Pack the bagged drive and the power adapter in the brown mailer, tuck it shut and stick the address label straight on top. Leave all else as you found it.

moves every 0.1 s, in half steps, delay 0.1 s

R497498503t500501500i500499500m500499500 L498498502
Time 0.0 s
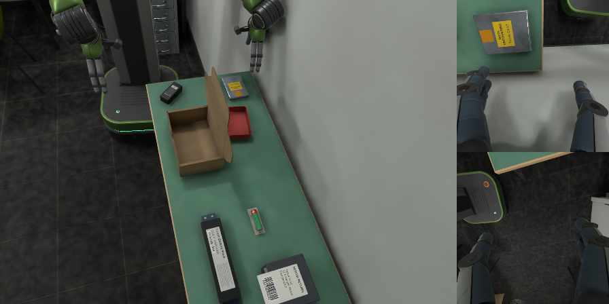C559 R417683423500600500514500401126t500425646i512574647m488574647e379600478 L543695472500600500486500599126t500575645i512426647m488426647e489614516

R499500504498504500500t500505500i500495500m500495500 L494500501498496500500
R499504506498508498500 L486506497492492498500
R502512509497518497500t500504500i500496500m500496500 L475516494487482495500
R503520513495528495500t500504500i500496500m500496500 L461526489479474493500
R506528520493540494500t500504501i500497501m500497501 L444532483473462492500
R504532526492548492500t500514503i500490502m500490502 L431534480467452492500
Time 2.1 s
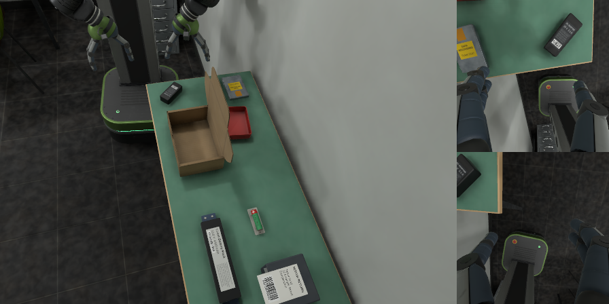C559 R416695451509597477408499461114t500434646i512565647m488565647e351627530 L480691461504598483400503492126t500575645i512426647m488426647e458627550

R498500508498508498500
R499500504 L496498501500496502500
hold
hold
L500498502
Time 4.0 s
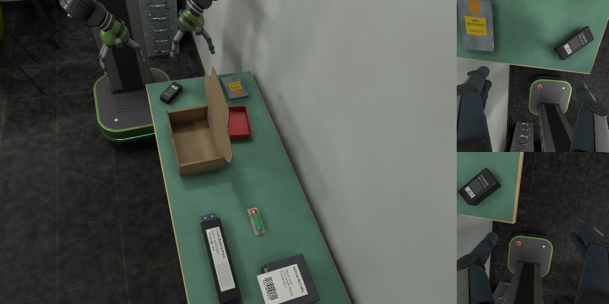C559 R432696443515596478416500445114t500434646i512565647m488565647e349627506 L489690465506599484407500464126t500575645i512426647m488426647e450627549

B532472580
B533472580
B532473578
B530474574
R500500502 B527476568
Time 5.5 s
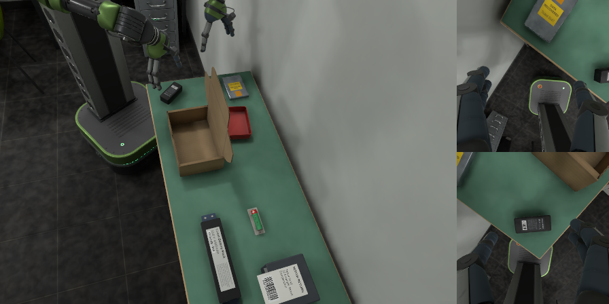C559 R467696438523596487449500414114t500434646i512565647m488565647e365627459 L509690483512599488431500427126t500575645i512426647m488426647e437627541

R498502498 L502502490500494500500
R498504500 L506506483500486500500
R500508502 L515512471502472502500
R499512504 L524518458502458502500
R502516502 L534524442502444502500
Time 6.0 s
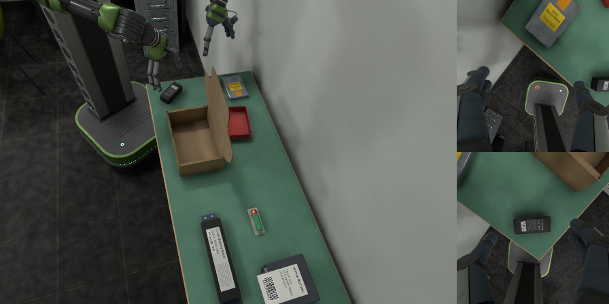C559 R467697438523597487449500414114t500434646i512565647m488565647e365627459 L512692478513599491442500418126t500575645i512426647m488426647e440627539

R502520500 L538528431502436502500
R502522500 L542530423502432502500
R500522500 L542532423502430502500
R500522502 L542534425500430502500
R500520502 L541534429500430502500
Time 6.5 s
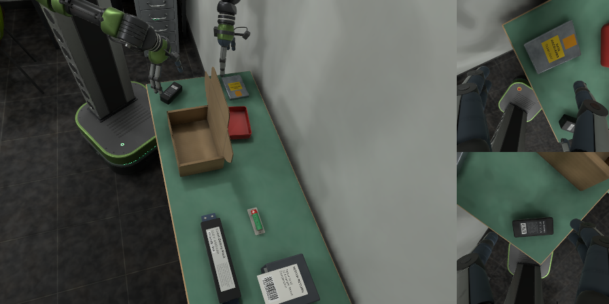C559 R468702438522597487449500414114t500434646i512565647m488565647e367627458 L521699463512599500489501401126t500575645i512426647m488426647e448626532

R500520502 L535534438498436502500
R500516502 L528530449498444502500
R500512502 L518526465498458502500
R500508502 L512518476498470502500
hold
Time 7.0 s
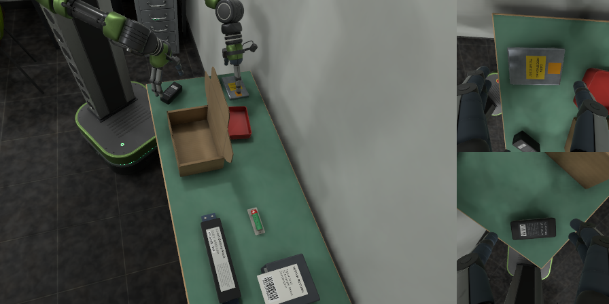C559 R468705438522597487449500414114t500434646i512565647m488565647e368627458 L527706453510599503526500404126t500575645i512426647m488426647e455624524

L501502496
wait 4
L498500502
L497500503
hold
hold
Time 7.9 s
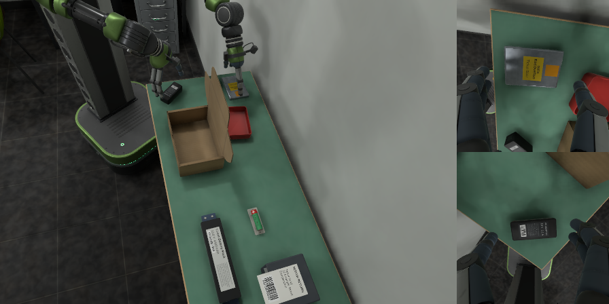C559 R468706438523597487449500414114t500434646i512565647m488565647e368627458 L528707452509600503531500405126t500575645i512426647m488426647e456623523

hold
R498506502 L500506502
R498514502500502502500 L500512500
R500524502 L500524500502498498500
R500532500 L500530500
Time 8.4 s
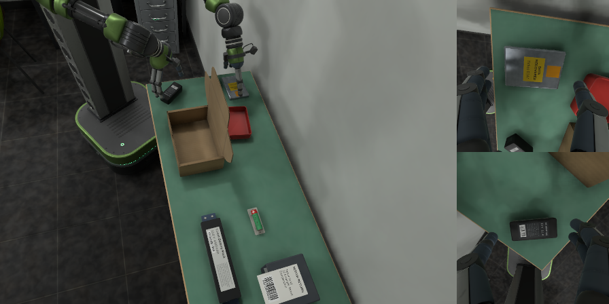C559 R468708438522597486448500415114t500434646i512565647m488565647e369627458 L528709452510599503531500405126t500575645i512426647m488426647e457623522

R500538500 L500538500
R498542502 L500540502
R498536502 L500536502
R500530502 L500528502
R500520500 L498518502
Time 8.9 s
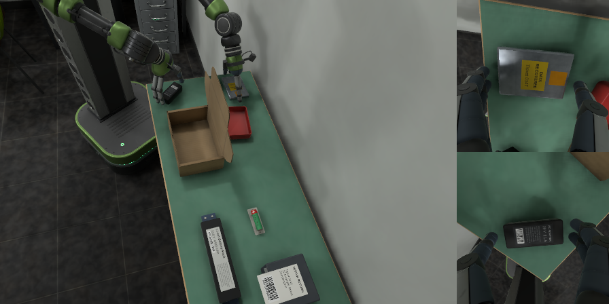C559 R468716438522597486448500415114t500434646i512565647m488565647e372626457 L528717452510599504531501405126t500575645i512426647m488426647e460621519

R498514502 L498512502
L498506500
hold
hold
hold
Rt500507500i500492500m500492500 Lt500492500i500509500m500509500
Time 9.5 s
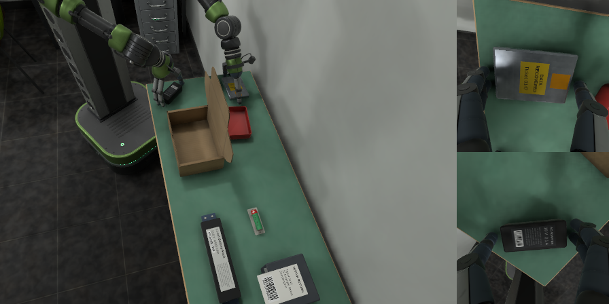C559 R468718438522597486448500415114t500434646i512565647m488565647e373626456 L528719452510599504531501405126t500575645i512426647m488426646e461621518

Rt500511500i500488500m500488500 Lt500488500i500512500m500512500
Rt500511500i500488500m500488500 Lt500488500i500511500m500512500
Rt500510499i500488500m500487500 Lt500488500i500511500m500513501
Rt500511499i500495500m500487500 Lt500499500i500501500m500503501
Rt500502500i500499500m500494501 Lt500495502i500506502m500505502
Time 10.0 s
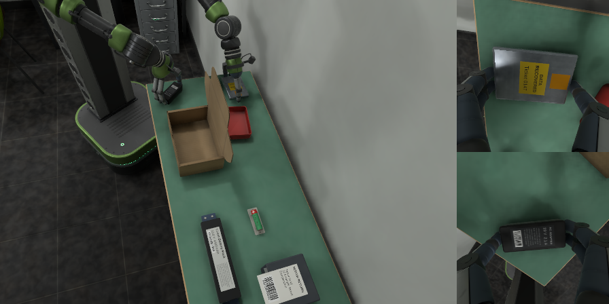C559 R468718438521597486448499415088t500447645i512552646m488553646e373626456 L528719452510599504531501405113t500565645i512436646m488435646e462621518

Rt500504501i500496501m500496501 Lt500489503i500510503m500509503
Rt500510501i500491501m500492501 Lt500485503i500513503m500512503
Rt500515500i500488500m500489500 Li500513502
Rt500514500m500489501 Lt500486502i500514502m500513502
Rt500514500i500487500m500487501 L498500502t500486502
hold
L498496502
L498492502
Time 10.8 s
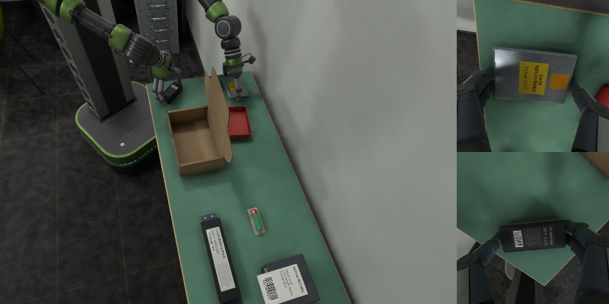C559 R468718438521597486448499415087t500448646i512552647m488552646e373626456 L528719452510599504531501405111t500564646i512436647m488436646e461621518

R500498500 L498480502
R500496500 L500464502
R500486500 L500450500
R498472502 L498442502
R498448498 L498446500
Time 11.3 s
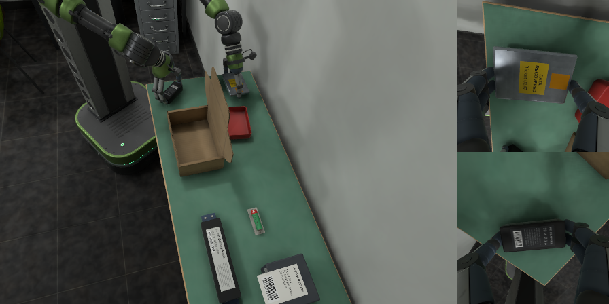C559 R468716438521597486448499415087t500448646i512552647m488552647e372627457 L528711452510599504531501405111t500564646i512436647m488436646e458622521

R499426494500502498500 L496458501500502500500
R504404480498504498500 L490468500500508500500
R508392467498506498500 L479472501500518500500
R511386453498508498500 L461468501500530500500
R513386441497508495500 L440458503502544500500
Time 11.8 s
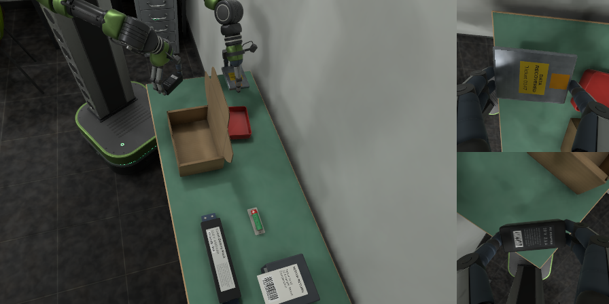C559 R470697433522596485445500416087t500448646i512552647m488552647e368627458 L525704452510599503523501403111t500564646i512436647m488436646e454624524

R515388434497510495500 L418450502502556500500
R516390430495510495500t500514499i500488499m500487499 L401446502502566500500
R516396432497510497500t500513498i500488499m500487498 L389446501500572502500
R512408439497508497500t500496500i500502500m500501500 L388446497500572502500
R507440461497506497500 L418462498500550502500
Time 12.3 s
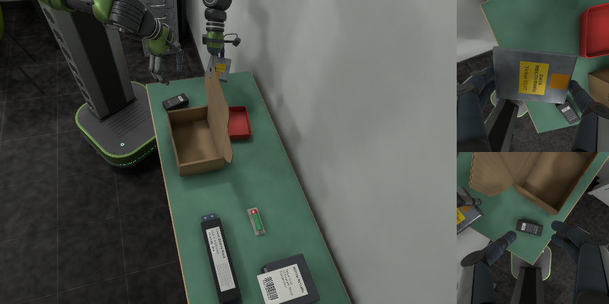C559 R473673419525595481440500420052t500466645i512535646m488535646e372626455 L505693452511599499475501403111t500564646i512436647m488436646e444627533

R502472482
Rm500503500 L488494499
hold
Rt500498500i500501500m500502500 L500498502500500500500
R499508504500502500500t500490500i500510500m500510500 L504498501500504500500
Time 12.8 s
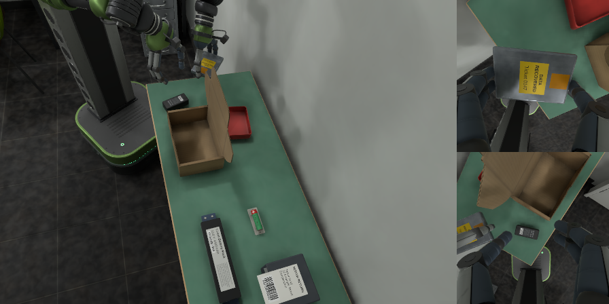C559 R474670416525595480439500421067t500458645i512541647m488541647e373626454 L499690451510599498465501406111t500564646i512436647m488436646e443627534

R498520508502506500500t500482500i500518500m500518500 L513498499498508498500
R498544516502512502500t500479500i500521500m500521500 L530498495498514498500
R499570524503518503500 L550496489498522498500
R499596533503526503500 L568496483497532495500
R500616537505532503500 L581496479495538495500
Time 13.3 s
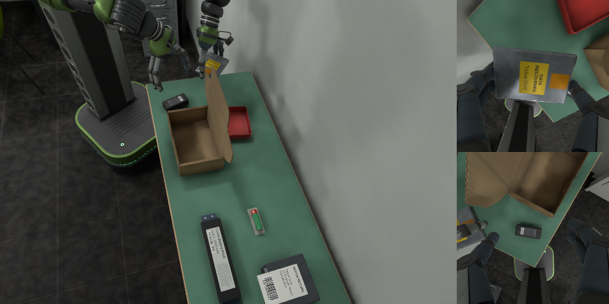C559 R474681419521595479431500428112t500435646i512564647m488564647e372627455 L507690450511599495453501412111t500564646i512436647m488436646e448626529

R500620537505532503500 L581496477495538495500
R498610534503530503500i500501500 L575494478495536497500
R498586526502524502500 L557494482497528497500
R498560518502518500500 L540494487497520497500
R498534510 L520494492498512498500i500514502m500511502
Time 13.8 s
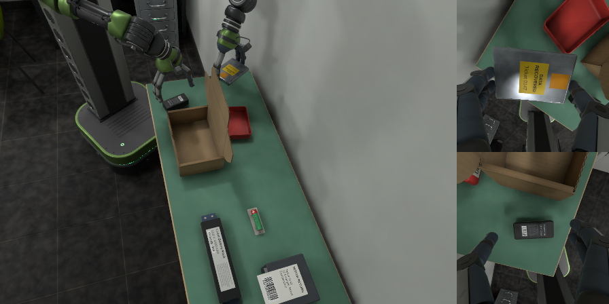C559 R474703426514597478417500444113t500434646i512565647m488564647e373626456 L522690445512599489433500426111t500564646i512436647m488436646e462621520

L509496498
hold
hold
hold
R498506502
R498514502
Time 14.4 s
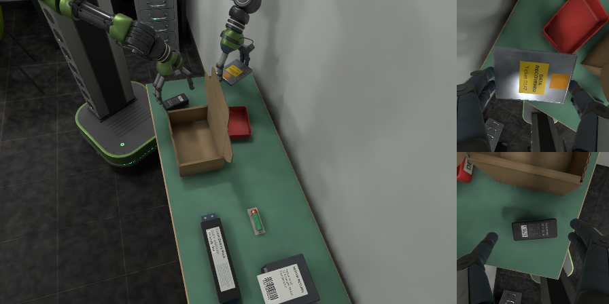C559 R474705426514597479416500445113t500434646i512565647m488564647e373626456 L524690445512599488431500427111t500564646i512436647m488436646e463620519

R498524502
R498532500
R498540500500502500500
R498542500
R498538502
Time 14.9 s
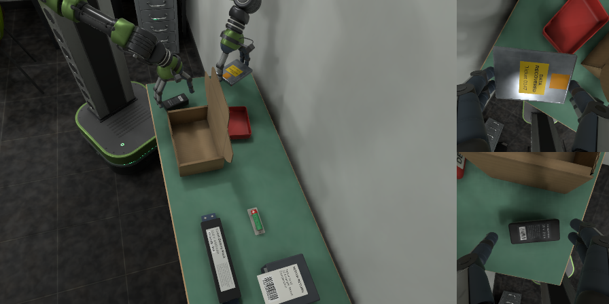C559 R474712426514597478416500445113t500434646i512565647m488564647e376626455 L524690445512599488431500427111t500564646i512436647m488436646e463621519

R498530502
R498520502
R498512502
R498506502
hold
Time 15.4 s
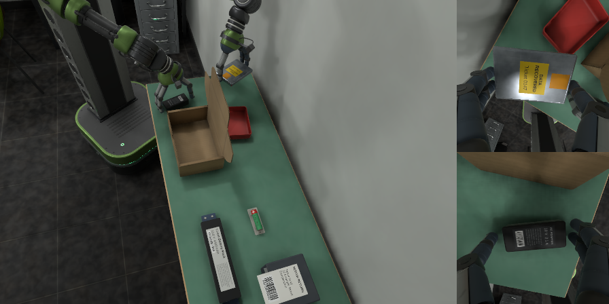C559 R474717426514597478416500446113t500434646i512565647m488564647e378626455 L524690445512599488431500427111t500564646i512436647m488436646e463621519

hold
hold
Rt500508500i500492500m500493500
Rt500512500i500489500m500489500
Rt500511500i500489500m500490500
Rt500511500i500489500m500490500
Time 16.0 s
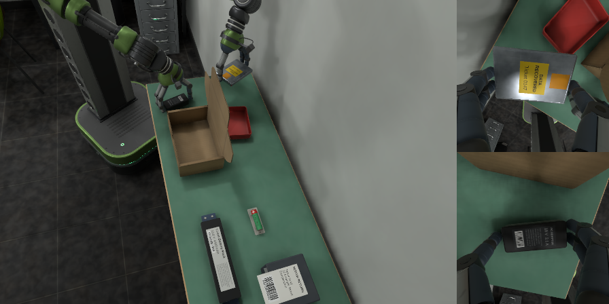C559 R474718426514597478416500446094t500445646i512555647m488556647e378626455 L524690445512599488431500427111t500564646i512436647m488436646e463621519

Rt500511500i500496500m500501500
Rt500500499i500500499m500501500
Rt500504500i500496500m500496500
Rt500509501i500489501m500489501
Rt500513500i500487501m500488500
hold
Rt500515499i500487500m500488500
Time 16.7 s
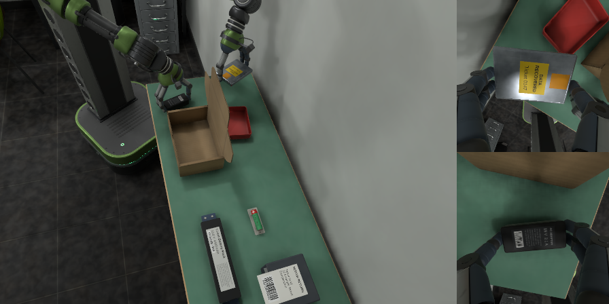C559 R474718426514597478416500446087t500449645i512553647m488553647e378626455 L524690445512599488431500427111t500564646i512436647m488436646e463621519

hold
R498494502t500514500
R498490502
R498476500 L496498501
R498458500498498500500 L493496503
R499432496498496500500 L482496506500498500500
R500406492498492500500 L464492512500496500500
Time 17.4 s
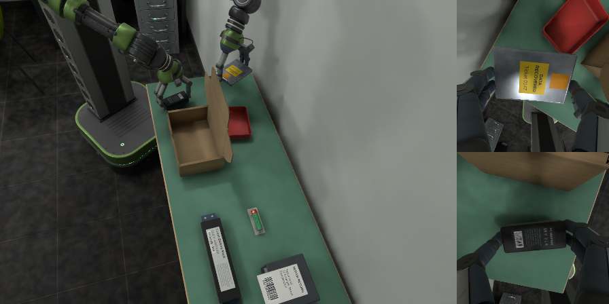C559 R474712426514596478417500445087t500449645i512553646m488553647e375626456 L523689445512599488432500427111t500564646i512436647m488436646e462621519

R500386484498486498500 L440490519502494502500
R500374473497480497500 L418486528503492503500
R498368465497474497500 L397484528505490505500
R499366459495472497500 L386482525505488505500
R499374459495470497500 L384482513503490505500
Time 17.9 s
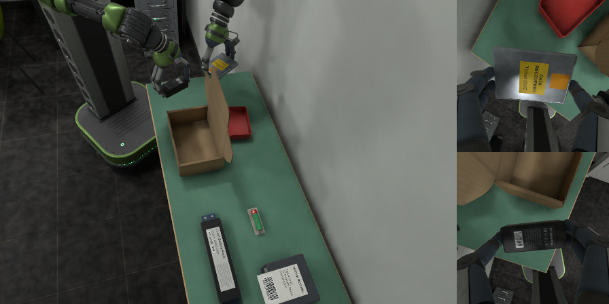C559 R474685420520596478426500433087t500449645i512553646m488553647e371627456 L506687450511599492436500423111t500564646i512436647m488436646e449626529

R501386461495474497500 L395484503503490505500
R501408469497478497500 L413488495
R501432478497484497500 L436490492502494502500
R499458485 L461492493
L480494498
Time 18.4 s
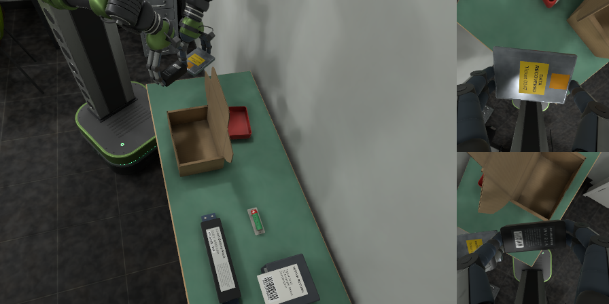C559 R475666414525594479437500422087t500449645i512553646m488553647e374626453 L488685449509599494441500420111t500564646i512436647m488436646e441627535

R498492500
hold
hold
hold
B500498502
Lt500485502i500515502m500510502 B500492508
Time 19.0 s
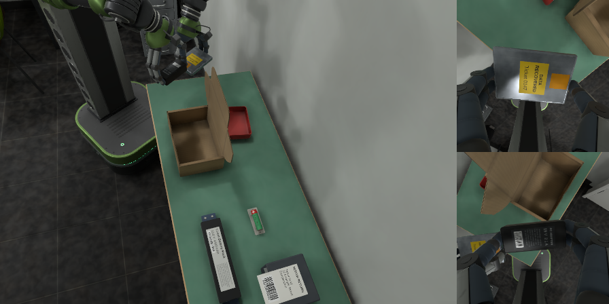C559 R475666413525594479437499422087t500449645i512553646m488553647e374626453 L487684449509599494441500419111t500564646i512436647m488436646e440627536

B501482517
B501471527
B502462536
B502454544
B503447551
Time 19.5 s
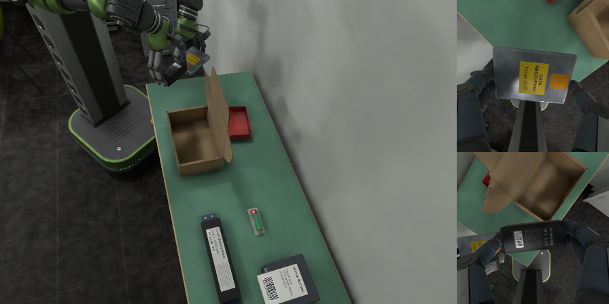C559 R475666412527594482446499416087t500449645i512553646m488553647e371626440 L484684448509599495450500414111t500564646i512436647m488435646e428627529

B503442557
B504438561
B505434564
B505432566
B505432566
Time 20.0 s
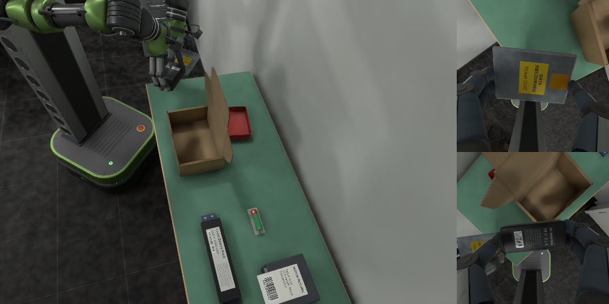C559 R476666408531594488465499406087t500449645i512553646m488553647e369626413 L477684446510599497470500405111t500564646i512436647m488435646e405627512

B505434564
B505436562
B504440558
B503446553
B503453546
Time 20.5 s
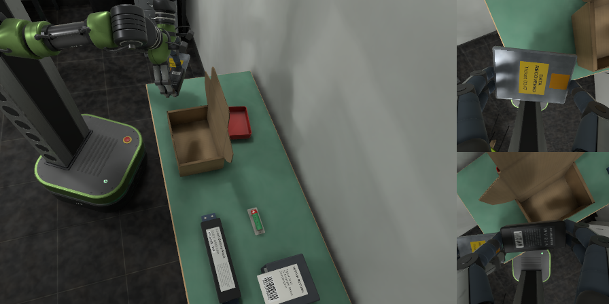C559 R478666403533594495486500401087t500449645i512553646m488553647e372626386 L470684440511599499491500400111t500564646i512436647m488435646e386627491

B502461539
B501469530
B501478521
B501488511
B500494505
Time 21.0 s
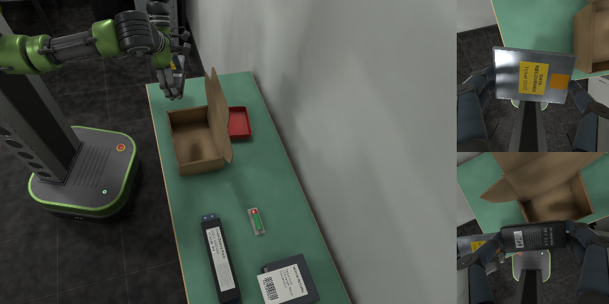C559 R479666402533594499496500400087t500449645i512553646m488553647e376626374 L468684438511599500501500400111t500564646i512436647m488435646e379627480

B500491506
B502481513
B504470520
B505460526
L499498485 B506451531
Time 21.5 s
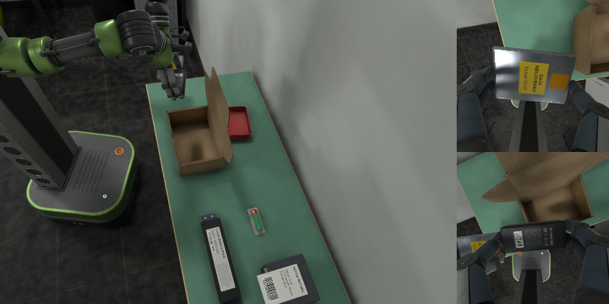C559 R481666400533594500501499400087t500449645i512552646m488553647e378626365 L467684435511599500506500400111t500564646i512436647m488435646e376627470

B507444536
B508440540
B509437543
B510435544
B509434544
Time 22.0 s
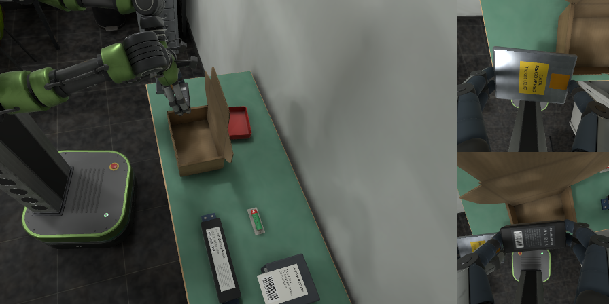C559 R485666387533594505516499401087t500449645i512552646m488553647e389626339 L467684420510599502520500402111t500564646i512436647m488435646e372627443

B509435542
B508438540
B508444537
B507450534
B506458528
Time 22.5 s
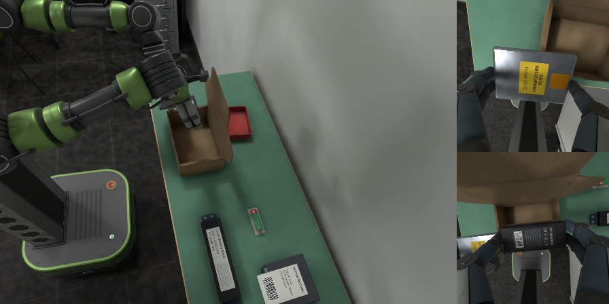C559 R492666375532594510529500404087t500449645i512552646m488553647e404626315 L470684405510599504534501406111t500564646i512436647m488435646e372627416

B504467522
B502478515
B501488509
hold
hold
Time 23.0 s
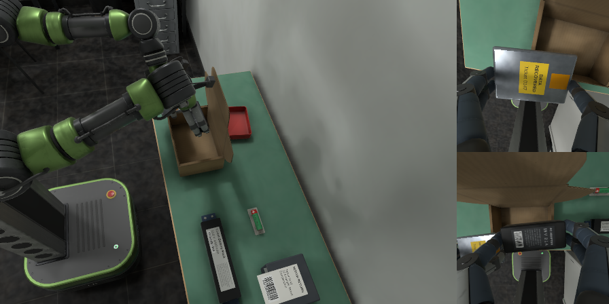C559 R495666372531594511534500406087t500449645i512552646m488553647e409626307 L471684401510599504538500408111t500564646i512436647m488435646e372627406

hold
hold
hold
hold
hold
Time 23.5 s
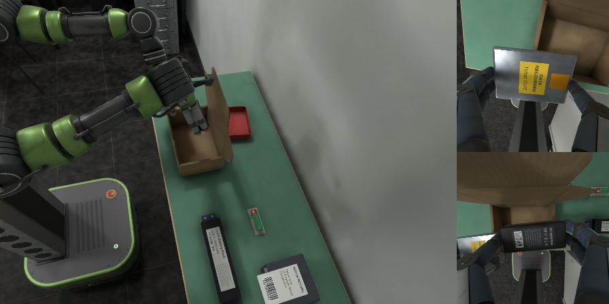C559 R495666373531594511534499406087t500449645i512552646m488553647e409626307 L471684402510599504538500408111t500564646i512436647m488435646e372627406

Lm500509501
hold
hold
R499502487 L501500494
R502506472 L509504486500502500500
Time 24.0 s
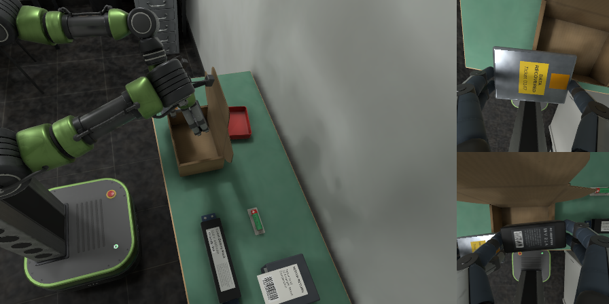C559 R495666372531594511534499406087t500449645i512552646m488553647e409626307 L471684402510599504538500408111t500564646i512436647m488435646e372627406

R506514446500502498500 L519508471500504500500
R511522423500504498500 L528512459500506500500
R513530398500504498500 L535516446500508500500
R514534382501506496500 L540520439500510500500
R514536374501506496500 L545524436500510500500
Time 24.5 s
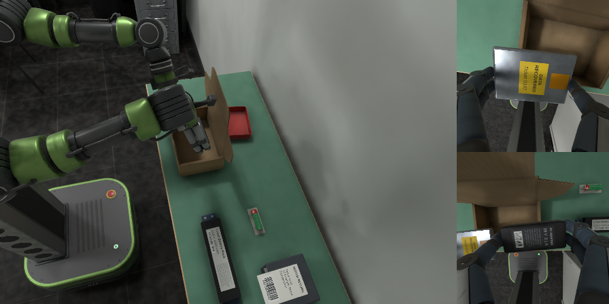C559 R498671355532594511532500405087t500449645i512552646m488553647e404627303 L477688393509599504534500406111t500563646i512436647m488435646e379626406

R514536374501506496500 L545526438498510500500
R514534384501506496500 L539528445498508500500
R510530400501506496500 L533528456498508498500
R509520426 L523526472
R503512449 L514520483500504498500
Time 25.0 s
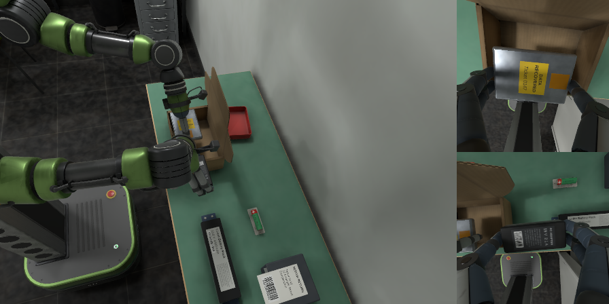C559 R501679331536593511528500404087t500449645i512552646m488553647e400627300 L486694382510599503528500404111t500563646i512436647m488435646e390624404

R500506473
hold
R498498498
hold
hold
hold
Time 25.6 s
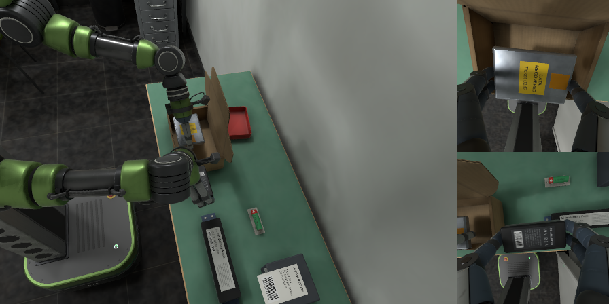C559 R501680328536593510528500404087t500449645i512552646m488553647e400627300 L487696381510599503527500404111t500563646i512436647m488435646e392624403

hold
R498496502
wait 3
L500502500
L504508501
L506518501
L508530502
L506544501
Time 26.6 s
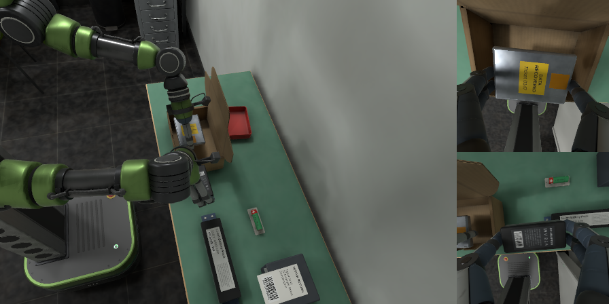C559 R501679328536593510528500404087t500449645i512552646m488553647e400627300 L488698381510599503527500404111t500563646i512436647m488435646e394623403

L506554501
L502560500
L500562502
L498554502
L496546501
